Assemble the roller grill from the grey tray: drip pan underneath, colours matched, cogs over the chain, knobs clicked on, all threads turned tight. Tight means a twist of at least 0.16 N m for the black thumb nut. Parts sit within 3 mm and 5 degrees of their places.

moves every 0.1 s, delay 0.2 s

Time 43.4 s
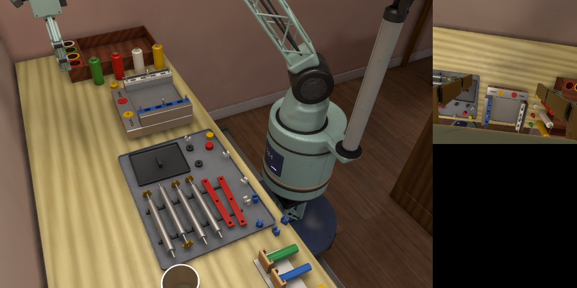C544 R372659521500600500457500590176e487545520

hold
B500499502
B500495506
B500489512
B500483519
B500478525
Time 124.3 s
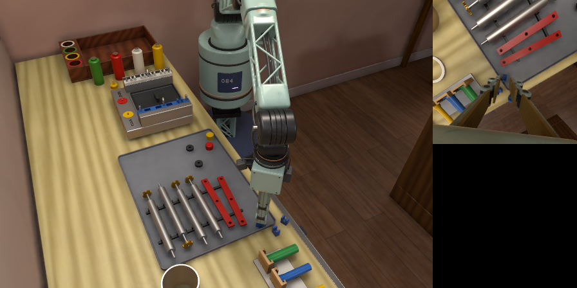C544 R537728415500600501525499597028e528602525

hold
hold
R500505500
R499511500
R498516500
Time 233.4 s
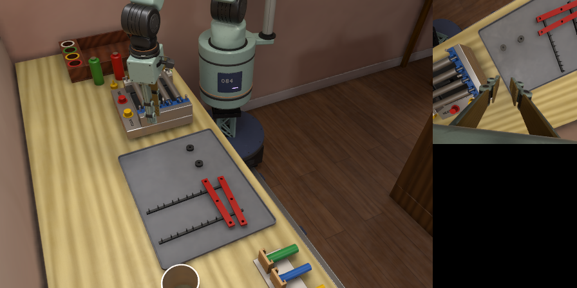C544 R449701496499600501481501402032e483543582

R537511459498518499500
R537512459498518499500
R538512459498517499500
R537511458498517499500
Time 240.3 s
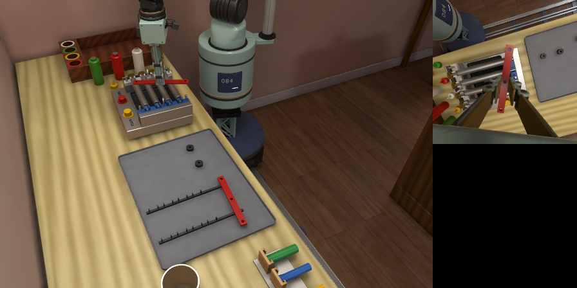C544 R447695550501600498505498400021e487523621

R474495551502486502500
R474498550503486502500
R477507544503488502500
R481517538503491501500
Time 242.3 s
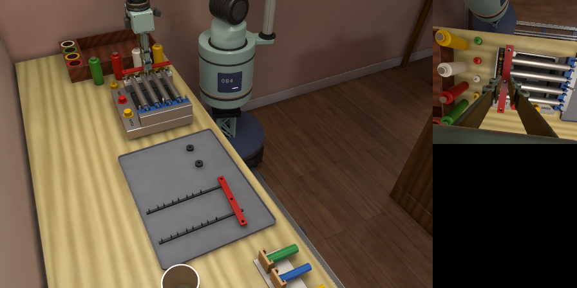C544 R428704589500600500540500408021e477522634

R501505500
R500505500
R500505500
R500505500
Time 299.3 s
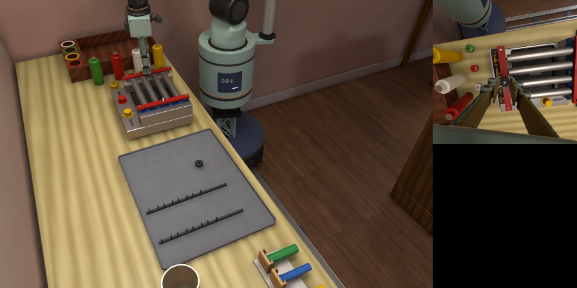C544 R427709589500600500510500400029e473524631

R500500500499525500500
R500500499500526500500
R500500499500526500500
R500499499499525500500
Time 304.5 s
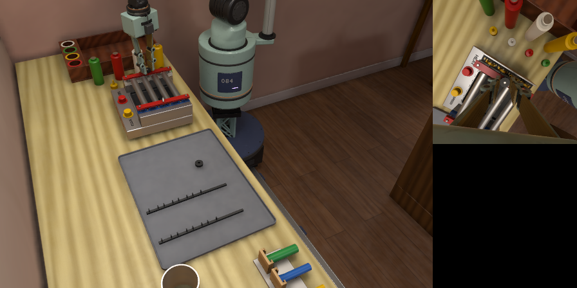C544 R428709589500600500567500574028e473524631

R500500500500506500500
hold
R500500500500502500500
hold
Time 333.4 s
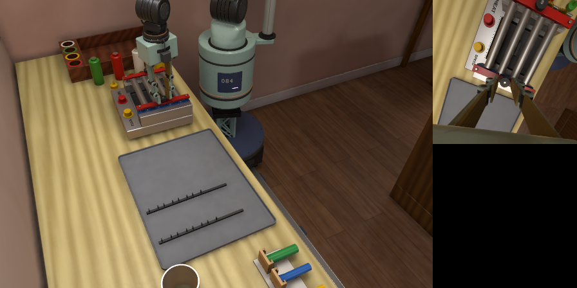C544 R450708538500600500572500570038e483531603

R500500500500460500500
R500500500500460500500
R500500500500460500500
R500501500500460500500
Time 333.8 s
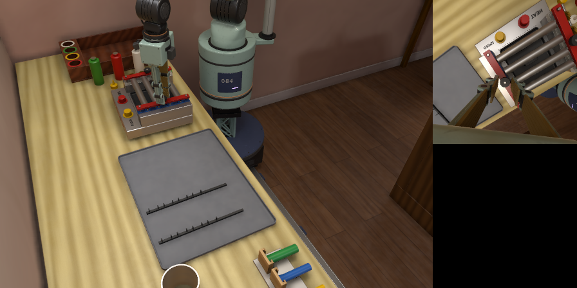C544 R450708538499600500520500598038e483531603

R500500501500460500500
R500500501501461500500
R500500500501461500500
R500501499500460500500
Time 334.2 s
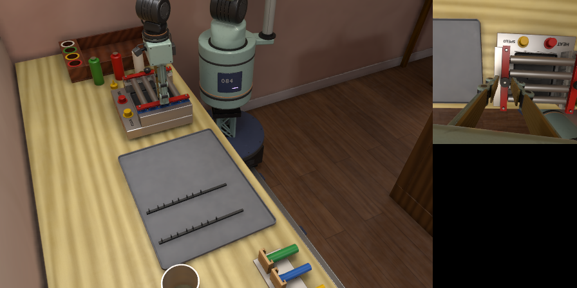C544 R450708538500600500461500592038e483531603

R500500500500460500500
R500500500500460500500
R500500500500460500500
R500500500500460500500
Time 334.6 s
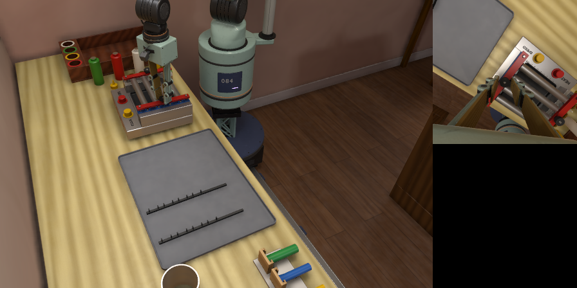C544 R450708538500600500416500555038e483531603

R500500500500460500500
R500500500500460500500
R500500500500460500500
R500500500500460500500
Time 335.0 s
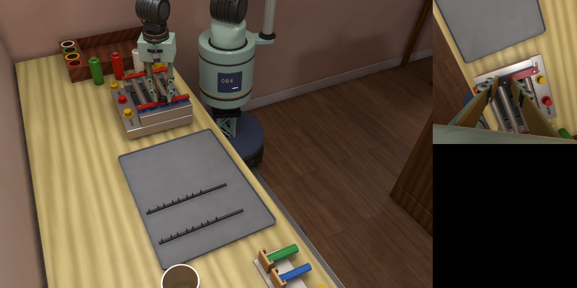C544 R450708538500600500400500498038e483531603

R500500500500460500500
R500500500500461500500
R500500500500461500500
R500501500500460500500
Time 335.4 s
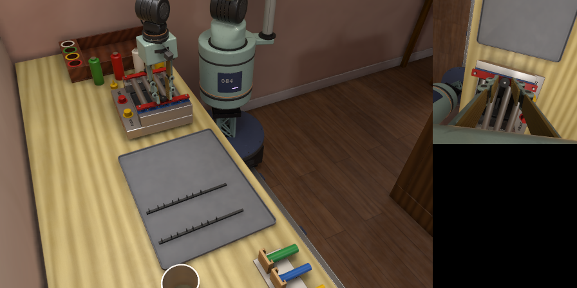C544 R450709538500600500418500442038e483531603

R500500500500460500500
R500500500500460500500
R500500500500460500500
R500500500500460500500
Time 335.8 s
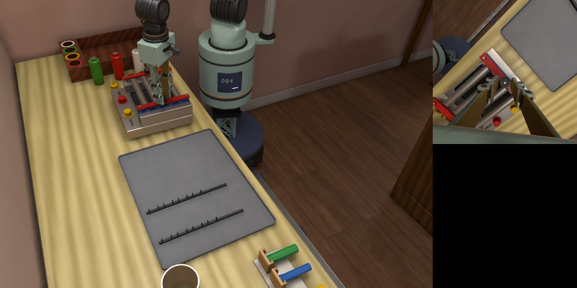C544 R450709538500600500465500406038e483531603

R500500500500460500500
R500500500500460500500
R500500500500460500500
R500500500500464500500
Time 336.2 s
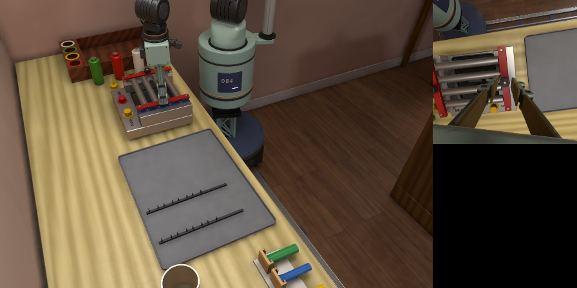C544 R450709538500600500524500403038e483531603

R500500500500472500500
R500500500500481500500
hold
R500500500500498500500
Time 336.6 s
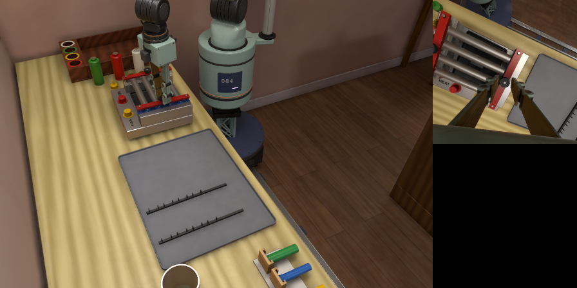C544 R450709538500600500569500428038e483531603

R500500500500500500477
hold
hold
hold
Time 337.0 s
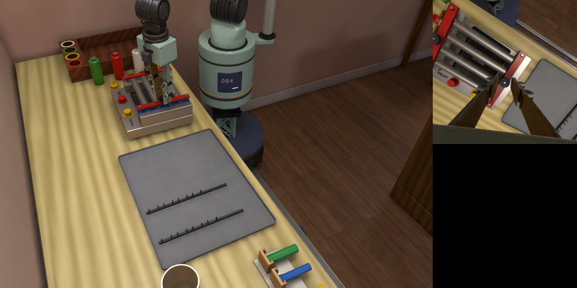C544 R450709538500600500575500434037e483531603

hold
hold
R500500500500512500500
R500500500500524500500
R500500500500533500500
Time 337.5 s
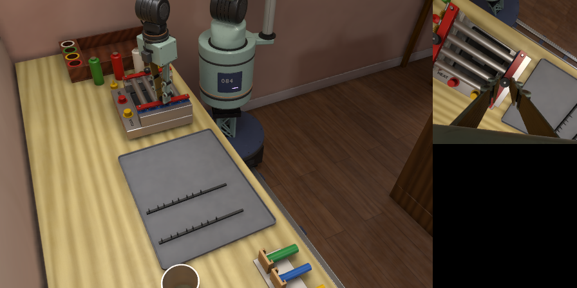C544 R450709538500600500575500433028e483531603

R500500500500537500500
R500500500500539500500
R500500500500540500500
R500500500500540500500
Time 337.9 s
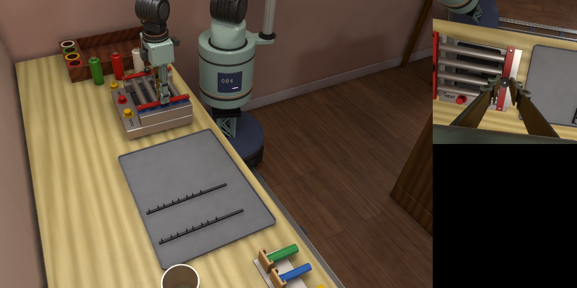C544 R450709538500600500538500408028e483531603

R500500500500540500500
R500500500500539500500
R500500500500539500500
R500500500500540500500
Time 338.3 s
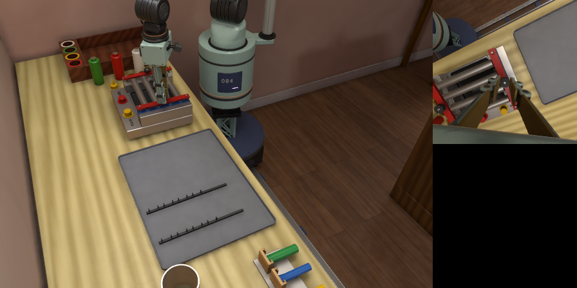C544 R450709538500600500480500402028e483531603

R500501500500540500500
R500501500500540500500
R500501500500540500500
R500501501500539500500
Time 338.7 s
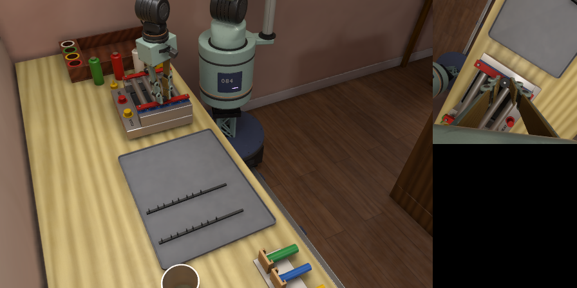C544 R450709538500600500429500430028e483531603

R500501501500539500500
R500501501500540500500
R500501500500540500500
R500501500500539500500
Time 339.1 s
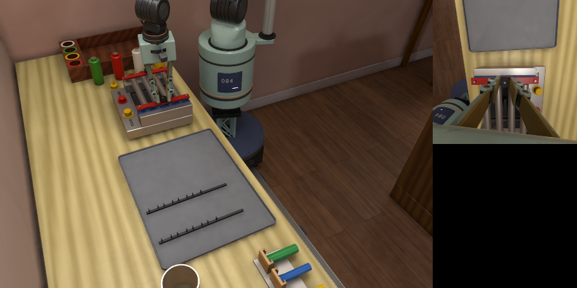C544 R450709538500600500402500482028e483531603

R500501500500539500500
R500501501500540500500
R500501501500540500500
R500501500500540500500
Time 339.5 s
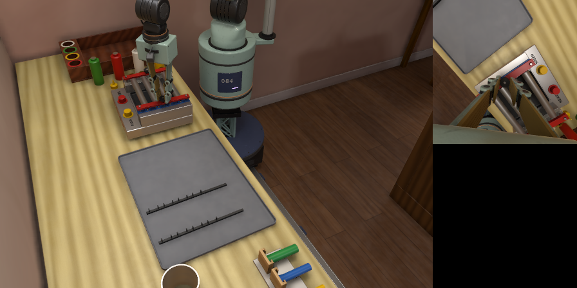C544 R450709538500600500408500540028e483531603

R501501500500539500500
R501501500500539500500
R500501500500540500500
R500501500500540500500
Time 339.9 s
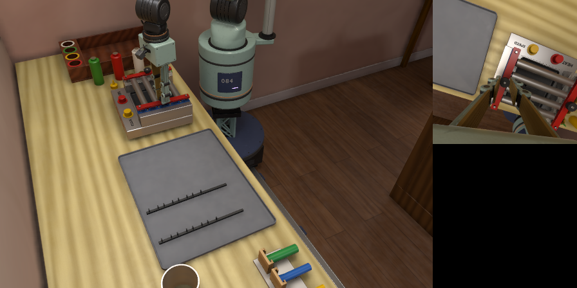C544 R450709538500600500446500584028e483531603

R500501500500539500500
R501501500500539500500
R501501500500540499500
R501501500500540499500
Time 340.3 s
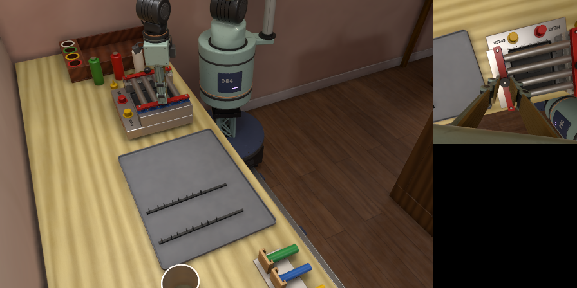C544 R450709538499600500503500600028e483531603

R500501500500540500500
R501501500500539500500
R501501500500539499500
R500501500500540500500
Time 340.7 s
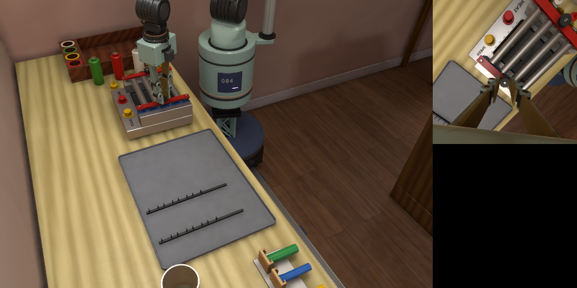C544 R450709538499600500558500581028e483531603

R500501500500540500500
R500501500500539500500
R500501500500538500500
R500501500500533500500
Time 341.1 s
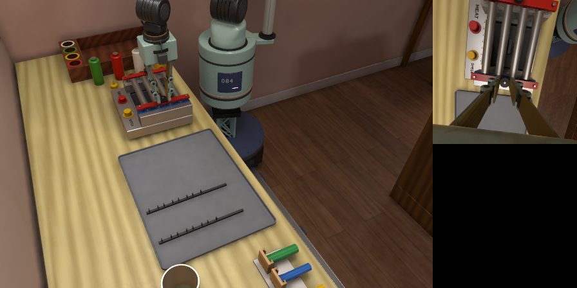C544 R450709538500600501594500535028e483531603

R500501500499526500500
R500501500500515500500
hold
hold
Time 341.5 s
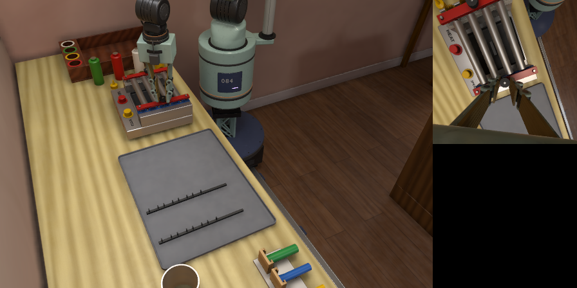C544 R450709538500600500599500487028e483531603

R500500500500500500500
hold
hold
hold
R500500500500500500510
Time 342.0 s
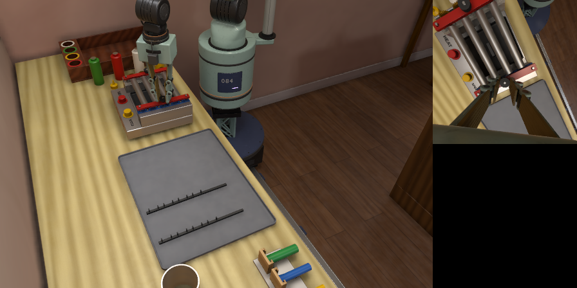C544 R450709538500600501598500482028e483531603

hold
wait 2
R500499500500499500500
R500500500500490500500
R500501500500478500500
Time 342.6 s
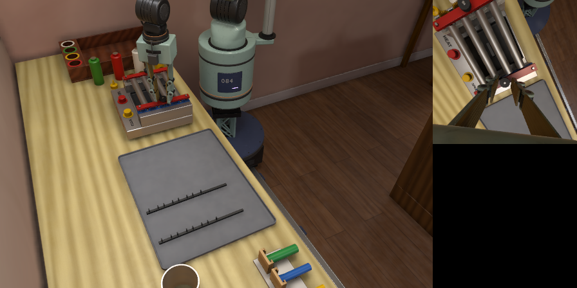C544 R450709538500600501598500482039e483531602

R500501500500469500500
R500500500500463500500
R500500500500460500500
R500500500500459500500
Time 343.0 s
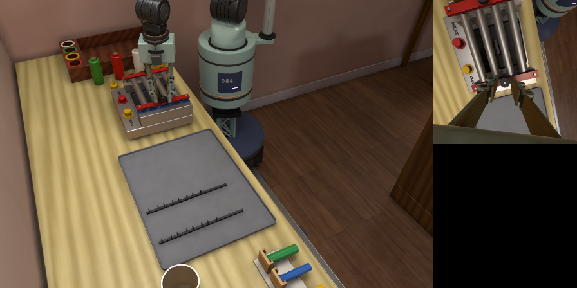C544 R450709538500600500600500510039e483531602

R500500500500459500500
R500500500500459500500
R500500500500460500500
R500500500500460500500
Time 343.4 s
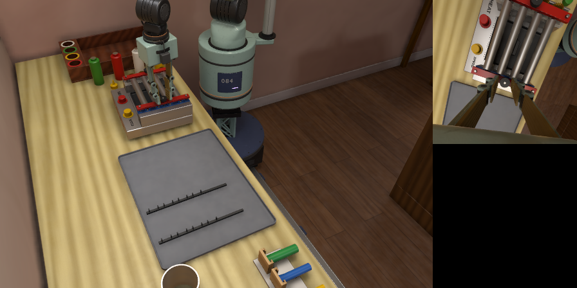C544 R450709538500600500576500565039e483531603

R500500500500460500500
R500500500500460500500
R500500500501459500500
R500500500501459500500
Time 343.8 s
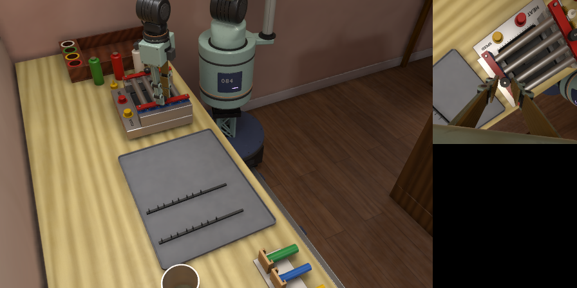C544 R450709538500600500526500596039e483531603

R500500500500460500500
R500500500500460500500
R500500500500460500500
R500501500500459500500
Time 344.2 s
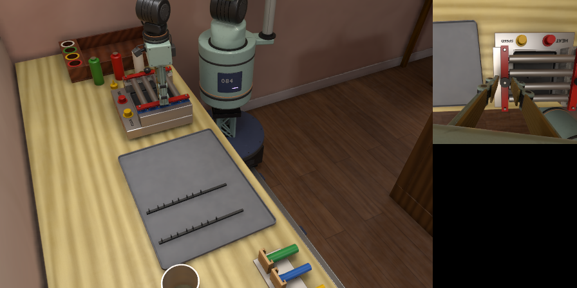C544 R450709538500600500467500594039e483531602

R500500501500459500500
R500500500500460500500
R500500500500460500500
R500500500500460500500
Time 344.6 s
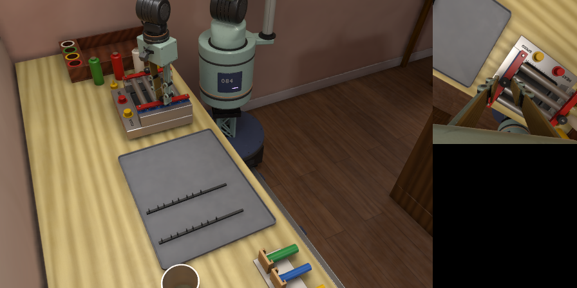C544 R450709538500600500419500558039e483531603

R500500500500459500500
R500500500500459500500
R500500500500460500500
R500500500500460500500
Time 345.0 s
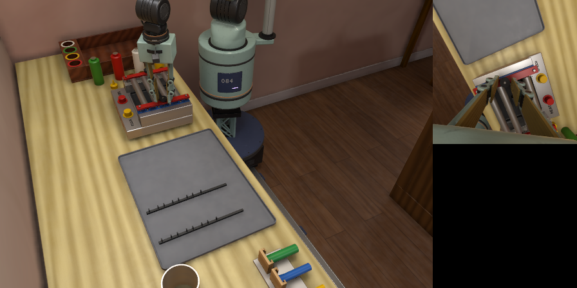C544 R450709538500600500400500502039e483531603

R500500500500460500500
R500500500500460500500
R500500500500459500500
R500500500500459500500
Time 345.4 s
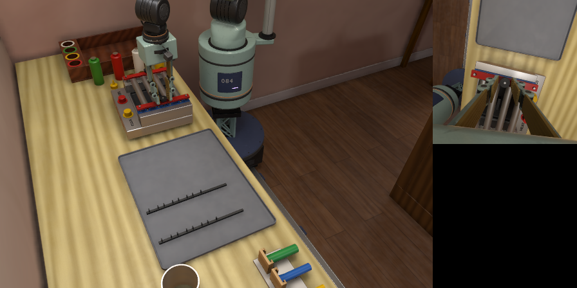C544 R450709538500600500417500445039e482531603

R500500500500460500500
R500500500500460500500
R500500500500459500500
R500500500500459500500
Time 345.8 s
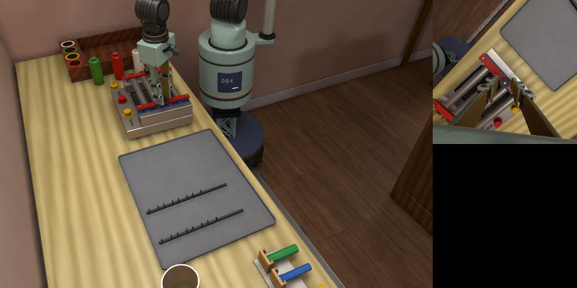C544 R450709538501600500463500407039e482531603

R500500500500460500500
R500500500500461500500
R500500500500467500500
R500500500499476500500
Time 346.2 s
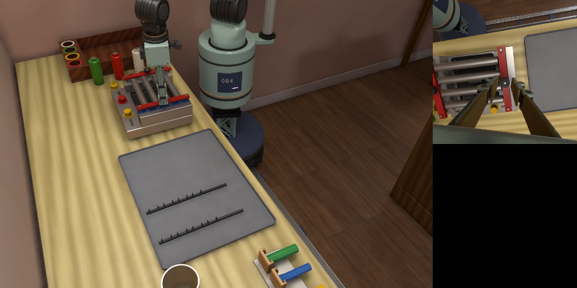C544 R450709538501600500523500403039e482532602

R500500500499487500500
R500499500500495500500
R500500500
R500500500500501500477
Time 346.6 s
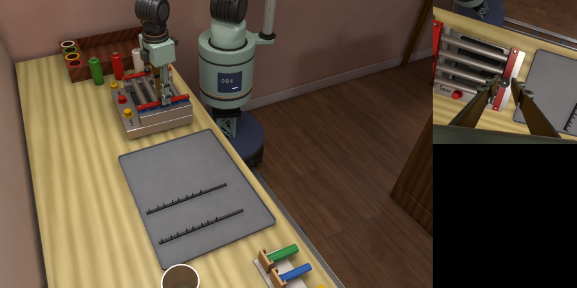C544 R450709538501600500557499418039e482531603

hold
hold
hold
hold
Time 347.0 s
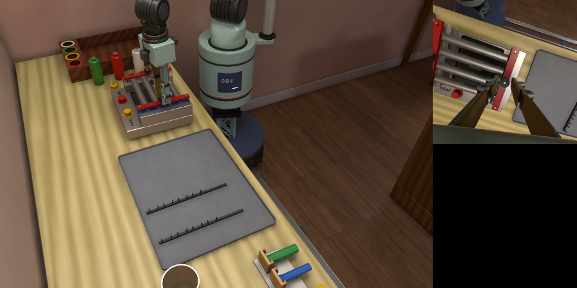C544 R450709538500600500557500418039e482531603

hold
hold
hold
R500500500500511500500
R500500500500524500500
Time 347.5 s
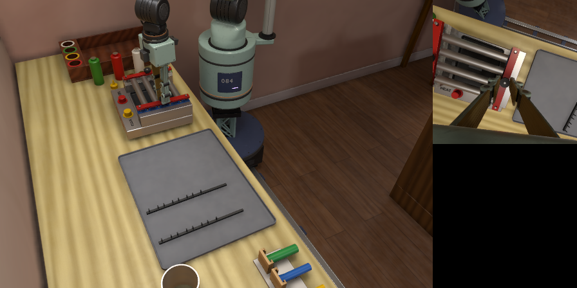C544 R450709538500600500557500418028e482531603

R500500500500533500500
R500500500500537500500
R500500500500539500500
R500500500500540500500
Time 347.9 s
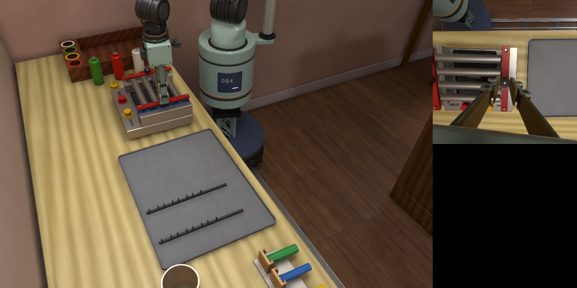C544 R450709538500600500523500403028e482531603

R500500500500539500500
R500500500500539500500
R500500500500540500500
R500500500500540500500
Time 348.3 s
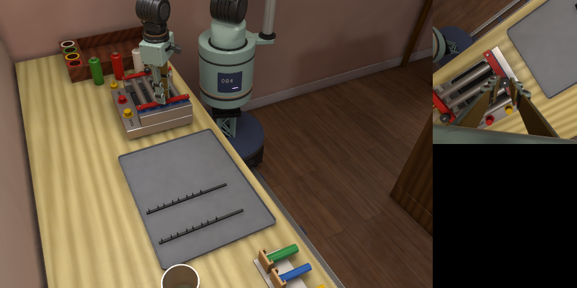C544 R450709538500600499465499406028e483531603

R500501500500540499500
R500501500500540499500
R500501500500540500500
R500501501500539500500
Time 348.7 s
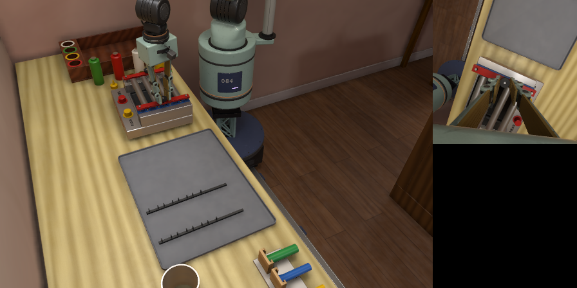C544 R450709538500600499418500442028e483531603

R500501501500539500500
R500501501500540500500
R500501501500540500500
R500501501500540500500
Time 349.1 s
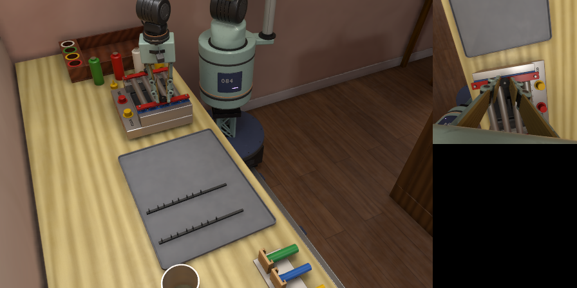C544 R450709538499600500400499497028e483531603

R500501501500539500500
R500501501500539499500
R500501501500540499500
R500501501500540500500
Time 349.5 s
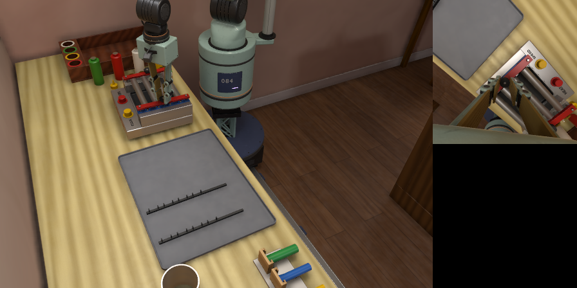C544 R450709538499600500416500554028e483531603

R501501500500540500500
R501501500500539500500
R500501500500539499500
R500501501500539500500
